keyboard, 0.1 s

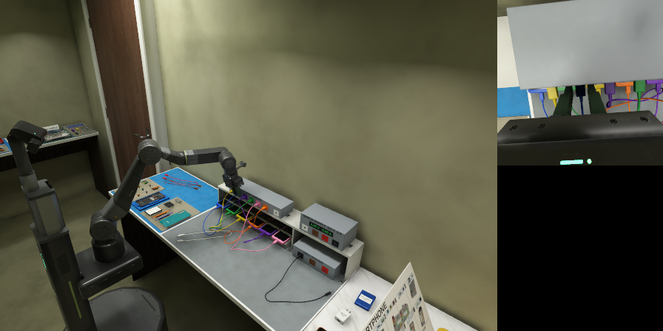R -54 845 1435, 20 96 21, 71 0 -70, 24. Base. Camera 1013, 0 43 90, 100 -1 0

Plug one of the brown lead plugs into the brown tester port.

> a2 r4 s2
